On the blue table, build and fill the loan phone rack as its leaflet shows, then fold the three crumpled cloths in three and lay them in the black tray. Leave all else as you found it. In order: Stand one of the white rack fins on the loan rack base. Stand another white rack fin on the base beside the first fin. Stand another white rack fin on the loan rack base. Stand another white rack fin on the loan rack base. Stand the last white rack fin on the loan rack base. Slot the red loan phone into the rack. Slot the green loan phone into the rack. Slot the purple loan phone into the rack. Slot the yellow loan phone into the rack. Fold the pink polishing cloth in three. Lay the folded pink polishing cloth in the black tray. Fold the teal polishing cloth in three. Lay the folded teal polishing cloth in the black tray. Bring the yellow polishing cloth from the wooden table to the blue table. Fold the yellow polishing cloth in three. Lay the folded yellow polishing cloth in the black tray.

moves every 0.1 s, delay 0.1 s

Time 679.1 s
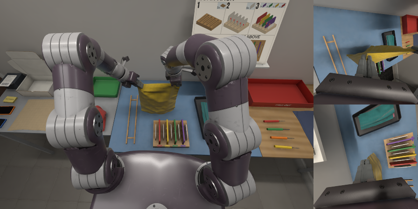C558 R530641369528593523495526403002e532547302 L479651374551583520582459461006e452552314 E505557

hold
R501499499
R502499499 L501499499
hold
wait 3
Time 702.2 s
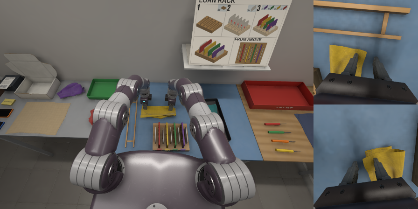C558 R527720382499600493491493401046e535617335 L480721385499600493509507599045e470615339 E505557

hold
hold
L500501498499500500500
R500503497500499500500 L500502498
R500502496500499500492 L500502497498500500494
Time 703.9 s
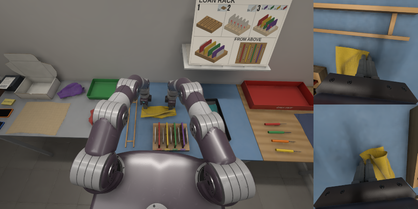C558 R526720378499599488491488401006e535615334 L480720381499599487509513599005e470615339 E505557

L499502496
hold
hold
hold
R501497497501500501500 L500496496500500500500
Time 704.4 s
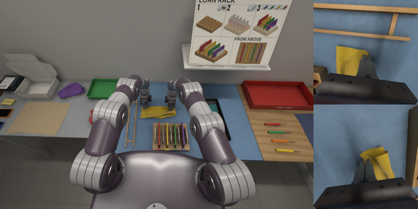C558 R526720377499599488491488401006e535615334 L479720380499599487509513599002e470614339 E505557

R500491496502500500500 L499489496502500500500
R500486496503500500495 L499485497503500500500
R500484496504500500500 L499484496504500500500
R500487496503500500500 L500487496504500500500
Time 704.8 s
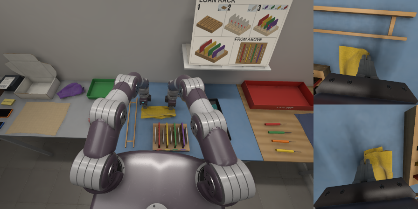C558 R526716376499600491491491401003e534609334 L479716379499600490509510599002e470608338 E505557

R499489498502500500500 L500489497
R500494498 L500493499501500500500
L500498499
R500499499
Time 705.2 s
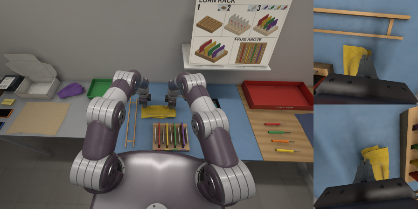C558 R526713375499600494491494401003e534603333 L479712379500600494509506599002e470602337 E505557

hold
R500499499501500500500
hold
R500501499 L500502499501500500500
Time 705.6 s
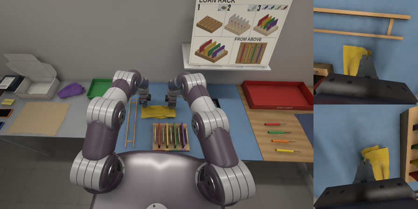C558 R526713375499600495491494401003e534602333 L479713378500600494509506599002e470602337 E505557

R500505500 L500507498503500500500
R500507500 L500510499504500500514
R501507499 L500508503504500500500
R500505499 L501504505502500500512
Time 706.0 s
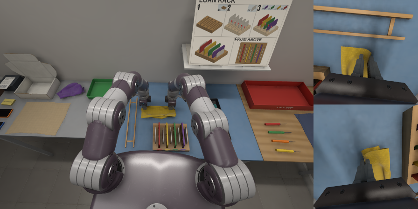C558 R526715376499600494491494401003e534605333 L479716379500600498509502600016e470603337 E505557

R500503499 L501501506501500500500
L500499506500500500512
L500497507499500500500
L501495505498500500500
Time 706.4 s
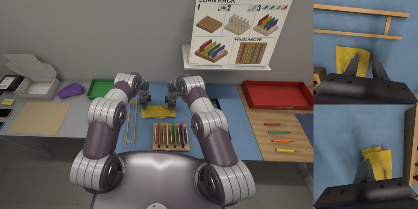C558 R526716376499600495491495401003e534606334 L479717382500600498509502600041e470606337 E505557

R500500499 L500492500497500500500
L500493495496500500500
L501498493495500501500
L501505494496500501500
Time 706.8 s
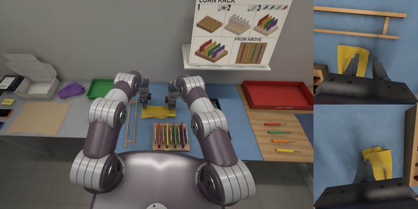C558 R526717376499600495491495401003e534606334 L479714382499600493509507599041e470606338 E505557

L500510496
L500511497
L500509498
L500506499
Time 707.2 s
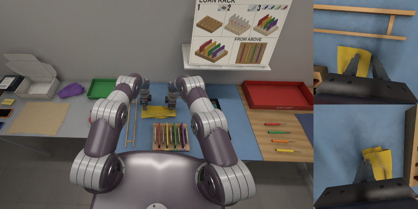C558 R526717376499600495491495401003e534606333 L479719380499600490509510599041e470610338 E505557

L500502500
hold
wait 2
L500500498
L500502498
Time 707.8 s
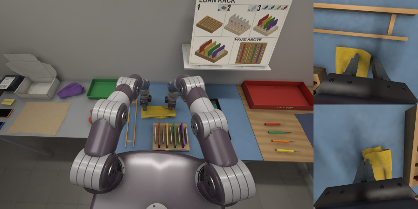C558 R526717376499600495491495401003e534606334 L479720381499600490509510599041e470612339 E505557

L500503498
L500503499
hold
L500503499499500500500
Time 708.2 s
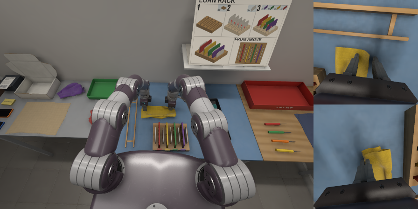C558 R526717376499600495491495401003e534607334 L479721381499600491509509599040e470613339 E505557

hold
L500502498
hold
hold
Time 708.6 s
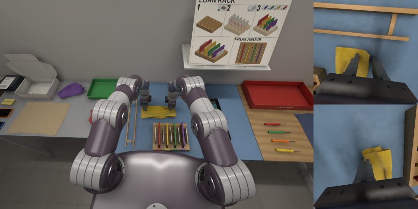C558 R526717376499600495491495401003e534607334 L479721381499600491509510599040e470613339 E505557

hold
L500502498500500500500
L500502496500500500494
L500502495499500500500
L500502494498500500494
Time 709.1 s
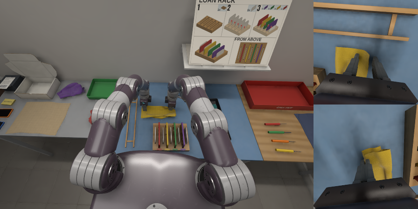C558 R526717376499600495491495401003e534607334 L479721380499600491509509599034e470612339 E505557

L500502493497500501500
L500502493497500501495
L500502493497500500500
L500502493497500500494
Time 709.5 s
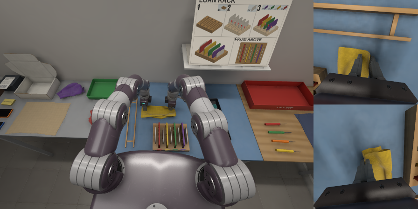C558 R526717376499600495491495401003e534606334 L479721379498599489509511599024e470612338 E505557

L499502492497500500500
L499502493498500500495
L499502493498500500500
L500502494498500500493
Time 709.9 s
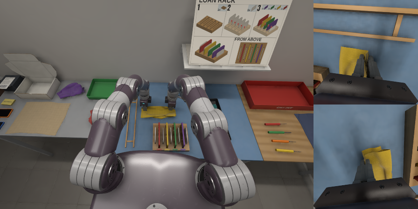C558 R526717376499600495491495401003e534606334 L479721378499599486508514599014e470613339 E505557

L500502495499500500493
L499503496
hold
hold
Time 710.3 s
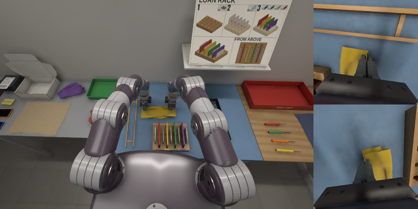C558 R526717376499600495491495401003e534607334 L479721377499599485508515599008e470612339 E505557

hold
R500496498 L500493497501501500500
R500493498 L499483496502501500500
R500491497501500500500 L499482497503500500500
R500490496 L500486497504500500500
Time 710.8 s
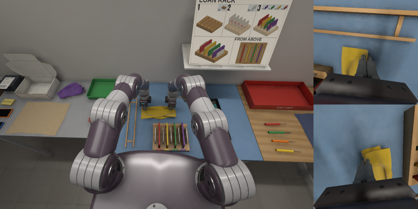C558 R526715375499600495491495401003e534605333 L479717376499599486509514599006e470608338 E505557

R499488495501500500500 L500488496504500500500
R499486494502500500500 L499486496504500500490
R499484492 L499483495504500500500
R499483492501500499500 L499483494504500499500
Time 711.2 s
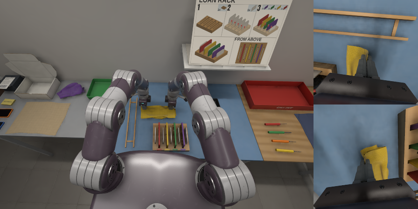C558 R526711374499600497491497400003e534598332 L479712375499600493509507599006e470599336 E505557

R499488494 L499489495
hold
L500499499
hold
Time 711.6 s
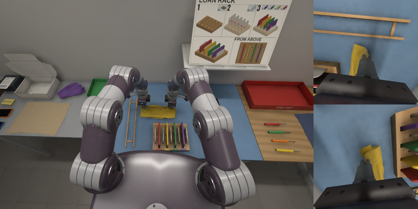C558 R525706372500600498491498400003e533593332 L478707374500600496509504600004e470593335 E505557

hold
hold
R501506503 L501509501
R502514507 L501518504
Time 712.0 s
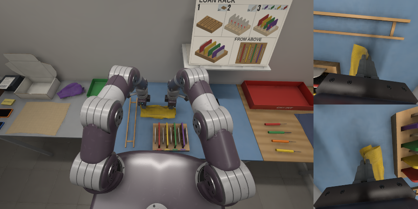C558 R525706372500600498491498400003e533593331 L478707374500600496509504600004e470593334 E505557

R502516508501500500500 L502520505
R501514507503500500500 L502516504
R501513504 L501512502
R501511502501500500513 L500509501
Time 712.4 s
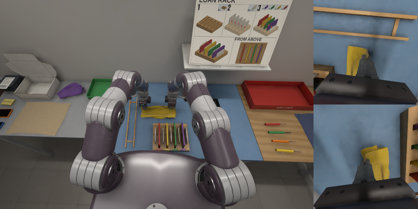C558 R526713375500600499491499400003e533600332 L479715375500600495509505599004e470602336 E505557

R501506504 L500505500
R500503505500500500515
R500501506
R501500507500500501513
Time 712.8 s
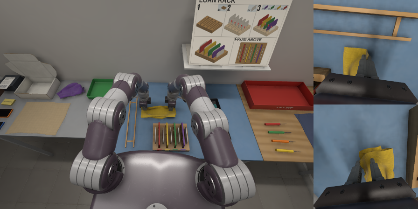C558 R526716377500600499491500400028e534605333 L479718376500600496509504600004e470604337 E505557

R501499507
R501498506499500500500
R501493503497500500500
R500489499496500500500
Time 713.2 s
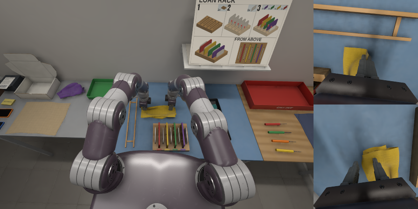C558 R526716381500600499491499400041e534608334 L479718376500600496509504600004e470604337 E505557

R500488496497500500500
R500490495497500500500
R500494496
hold
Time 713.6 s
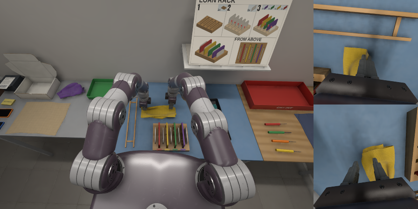C558 R526712380500600493491493401041e535607334 L479718376500600496509504600004e470604337 E505557

hold
R501505499500500500503
R501510499499500500500
R501512499
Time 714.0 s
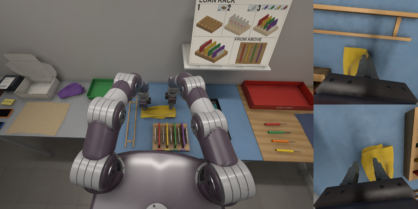C558 R526713380500600493491493401044e535607334 L479718376500600496509504600004e470604337 E505557

R502512500
R501510499
R500508499
R500504499
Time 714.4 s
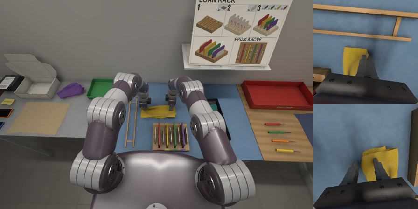C558 R527718380500600491491491401044e535614334 L479718376500600496509504600004e470604337 E505557

hold
hold
R500499499
R500500499
R500501499
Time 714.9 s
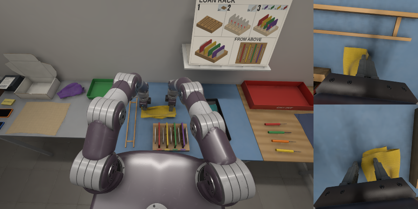C558 R527719380500600492491492401044e535615334 L479718376500600496509504600004e470604337 E505557

R500502499
R500503498
hold
hold
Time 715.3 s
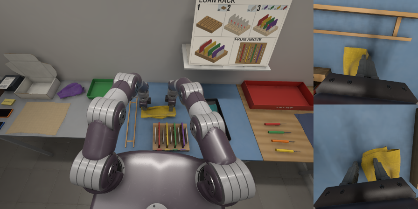C558 R527720380500600492491492401044e535616334 L479718376500600496509504600004e470604337 E505557

hold
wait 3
R500503498499500501500
R500503497499501501494
R500502495
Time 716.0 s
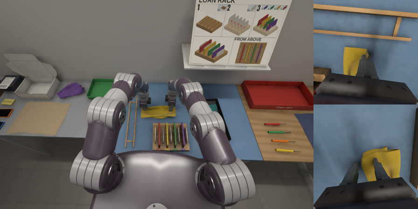C558 R527720380499600492491492401044e535616334 L479718377500600496509504600004e470605337 E505557

R500502494498500500494
R500502493
R500502492498500501495
R500503492497500501500
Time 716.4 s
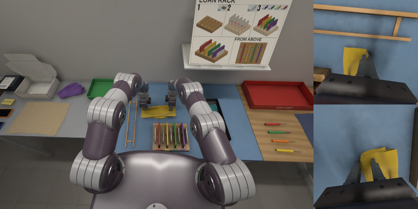C558 R527720379499600491491491401032e535615334 L479718376500600496509504600004e470604337 E505557

R500503493497500500495
R500503492497500500500
R500503492497500501494
R500503492497500501500
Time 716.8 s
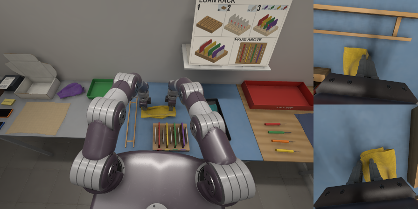C558 R527720378499599489491489401023e535615334 L479718376500600496509504600004e470604337 E505557

R500503492497500500495
R500503492497500500500
R500502493498500501493
R500503494498500501493
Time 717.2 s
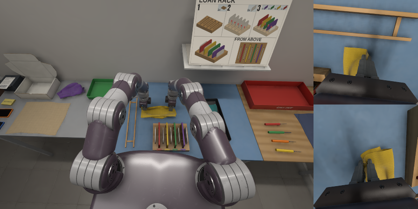C558 R526720377499599486491486401014e535616334 L479718376500600496509504600004e470604337 E505557

R500503496
hold
R500503496
hold
hold
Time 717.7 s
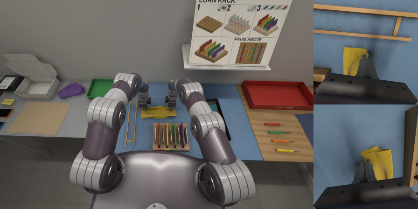C558 R526720376498599485491485402006e535616334 L479718376500600496509504600004e470604337 E505557

R501502497500500500500 L500499499
R501495496501500500500 L500495499
R500487496502500500500 L500491499
R500485497503499499500 L500489498501500501500
R500486496503499499500 L500488497
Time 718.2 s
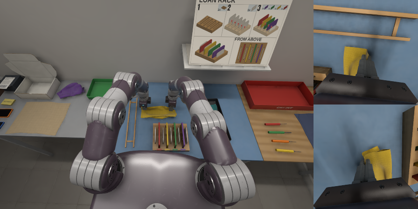C558 R526717375498599486491486401004e535611334 L479716376500600496509504600004e470603336 E505557

R500487495503500500500 L500487496
R499487495503500500500 L499487496500500500500
R500491496502500499500 L499491498
R500496498 L500496499
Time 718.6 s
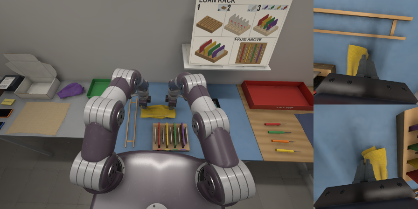C558 R526712374499600491491491401004e534602333 L479711375499600497509503600004e470597335 E505557

hold
hold
R500498498 L500498499
R500491496502500500500 L499491497501500500500
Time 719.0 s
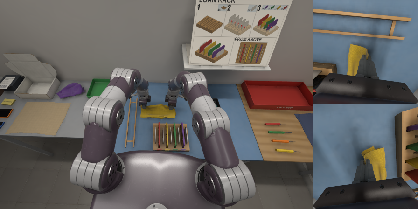C558 R526711373500600492491492401004e534601333 L479710375499600497509503600004e470597335 E505557

R499483493504500500500 L499483494
R498477489504500500500 L498478492502500500500
R497475487504500500500 L497476490
R497474487503501500500 L497473491501501500500
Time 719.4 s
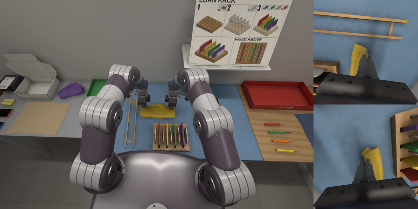C558 R526705371500600496491496400004e533592331 L478704373499600499509501600004e470590333 E505557

R496473487502502499500 L496473493500503500500
R494472487501503499500 L495472495500504500500
R492472486499505500500 L494471495500504500500
R492472484499506500500 L493472495500505500500
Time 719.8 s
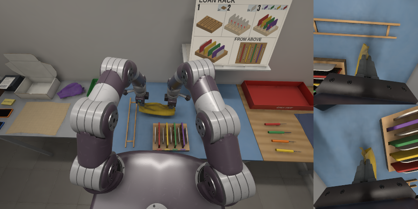C558 R523693366500600501488501401004e532579326 L476693371500600501513499599004e468579329 E505557

R491474484500506500500 L493475496499506500500
R491477484500506500500 L493477497499507500500
R491479485499507500500 L493479497500508500500
R491481485499508501500 L494481497500508500500
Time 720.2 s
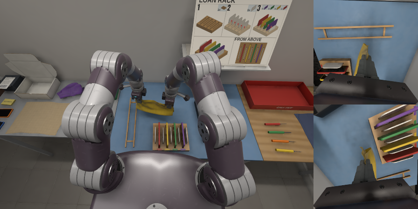C558 R519682359501600501479501402004e530568320 L473681370500600500521500598004e465570325 E505557

R491484485499508501500 L494484497500507501500
R491487487499506500500 L494486497500506501500
R492489489500505500500 L495489498500505500500
R496493493500503500500 L498493499500503500500
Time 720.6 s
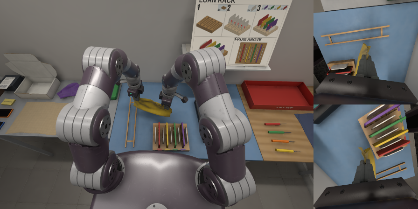C558 R515675354500600500469500405004e528562314 L470674369500600501532500595004e463565321 E505557

L500497499
hold
hold
hold
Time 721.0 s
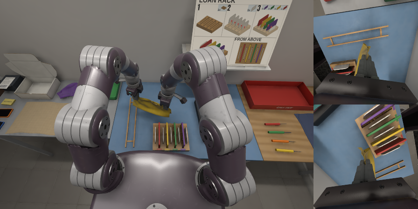C558 R514674352500600500466500406004e528560313 L470673369500600500534500594004e463564321 E505557

hold
hold
hold
hold
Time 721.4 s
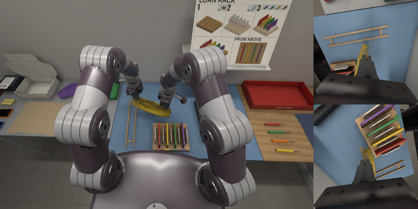C558 R514674352500600500466500406004e528560313 L470673369500600500534500594004e463564321 E505557

hold
hold
hold
hold
B499499495
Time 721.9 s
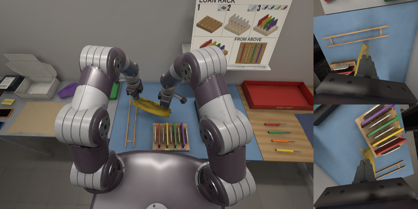C558 R514674352500600500466500406004e528560313 L470673369500600500534500594004e463564321 E505557

B498497483
B496493468
B495490454
B493488443
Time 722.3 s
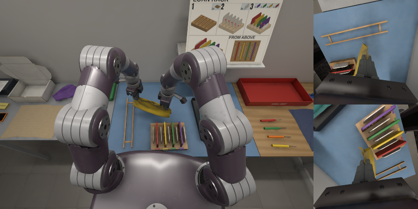C558 R515674352501600500466500406004e529560312 L470673369500600500534500594004e464564320 E505557

B492487435
B491487431
B491487430
R499499499500500500495 B492487433
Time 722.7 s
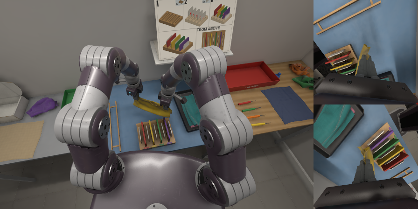C558 R514674352500600500466500406004e527560312 L470673369499600500534500594004e463564320 E505557

R500499499 B493488440
B494490450
B495492462
B497495476
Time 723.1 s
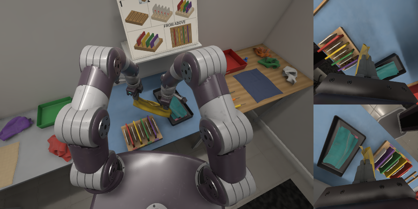C558 R514674352500600500466500406003e527560313 L469673369499600500534500594004e462564321 E505557

B499498489
B503497488
B507494474
B510490457
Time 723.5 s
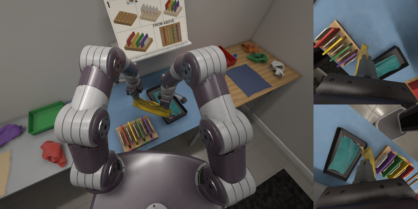C558 R514673352500600500466500406003e528560314 L470673369500600501534499594004e464564321 E505557

B513487444
B515485437
B515485436
B513486441
